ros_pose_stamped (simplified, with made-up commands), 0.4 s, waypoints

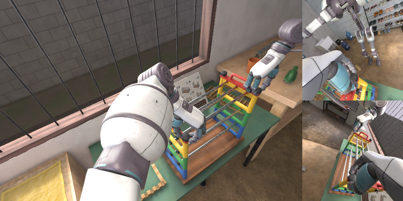R 624 -209 414, -3 -10 -99, 27 96 -10, 24, tips 22 34 153, 34 77 154, 9 79 154. L 623 212 415, 7 4 -100, 74 67 8, 23, tips 21 -34 153, 34 -78 155, 9 -76 154. Base. Camera 364 445 918, 68 -31 -67, -51 -85 -13
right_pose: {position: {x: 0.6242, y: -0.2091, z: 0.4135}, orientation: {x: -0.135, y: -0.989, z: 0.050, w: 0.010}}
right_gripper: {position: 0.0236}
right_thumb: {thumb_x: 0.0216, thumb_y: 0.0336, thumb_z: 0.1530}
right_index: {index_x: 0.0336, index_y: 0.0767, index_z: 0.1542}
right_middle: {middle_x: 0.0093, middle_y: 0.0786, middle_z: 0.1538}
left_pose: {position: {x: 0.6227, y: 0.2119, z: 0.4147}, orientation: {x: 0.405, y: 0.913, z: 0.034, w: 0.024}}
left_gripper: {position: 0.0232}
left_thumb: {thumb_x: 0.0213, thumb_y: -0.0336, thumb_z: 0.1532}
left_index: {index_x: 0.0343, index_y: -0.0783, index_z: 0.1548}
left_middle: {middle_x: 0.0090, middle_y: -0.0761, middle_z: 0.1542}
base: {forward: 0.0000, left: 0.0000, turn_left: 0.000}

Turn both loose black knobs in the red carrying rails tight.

right_pose: {position: {x: 0.6243, y: -0.2086, z: 0.4151}, orientation: {x: -0.320, y: -0.946, z: 0.041, w: 0.013}}
right_gripper: {position: 0.0269}
right_thumb: {thumb_x: 0.0213, thumb_y: 0.0314, thumb_z: 0.1532}
right_index: {index_x: 0.0336, index_y: 0.0777, index_z: 0.1542}
right_middle: {middle_x: 0.0093, middle_y: 0.0796, middle_z: 0.1538}
left_pose: {position: {x: 0.6227, y: 0.2126, z: 0.4154}, orientation: {x: 0.568, y: 0.821, z: 0.039, w: 0.024}}
left_gripper: {position: 0.0251}
left_thumb: {thumb_x: 0.0213, thumb_y: -0.0326, thumb_z: 0.1532}
left_index: {index_x: 0.0343, index_y: -0.0793, index_z: 0.1549}
left_middle: {middle_x: 0.0090, middle_y: -0.0771, middle_z: 0.1542}
base: {forward: -0.0001, left: -0.0001, turn_left: 0.000}
